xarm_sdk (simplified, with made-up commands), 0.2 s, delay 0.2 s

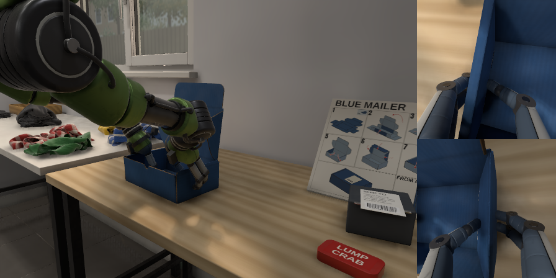R 452 -44 49, 45 19 -87, 11 -98 -16, 21, tips 0 -17 142, 12 22 145, -12 21 145. L 463 188 20, 36 20 -91, 11 -98 -17, 2, tips 0 7 142, 12 -13 145, -12 -13 146. Base. Camera -72 -619 330, 70 68 -21, 70 -72 1
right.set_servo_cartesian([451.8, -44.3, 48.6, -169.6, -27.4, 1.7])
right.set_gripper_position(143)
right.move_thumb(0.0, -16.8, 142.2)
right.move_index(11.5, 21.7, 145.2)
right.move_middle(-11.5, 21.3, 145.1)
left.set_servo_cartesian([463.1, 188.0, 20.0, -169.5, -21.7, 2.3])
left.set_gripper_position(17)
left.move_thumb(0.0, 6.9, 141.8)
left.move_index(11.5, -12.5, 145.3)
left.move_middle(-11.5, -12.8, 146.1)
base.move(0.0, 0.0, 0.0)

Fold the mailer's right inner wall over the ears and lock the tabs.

right.set_servo_cartesian([448.4, -46.1, 45.0, -170.0, -27.0, 1.9])
right.set_gripper_position(27)
right.move_thumb(0.0, -4.7, 137.4)
right.move_index(11.5, 5.4, 140.3)
right.move_middle(-11.5, 5.0, 140.1)
left.set_servo_cartesian([460.3, 187.0, 11.2, -170.1, -21.0, 2.5])
left.set_gripper_position(0)
left.move_thumb(0.0, -14.7, 129.3)
left.move_index(11.5, 9.6, 135.7)
left.move_middle(-11.5, 10.3, 136.1)
base.move(-0.1, 0.0, 0.0)
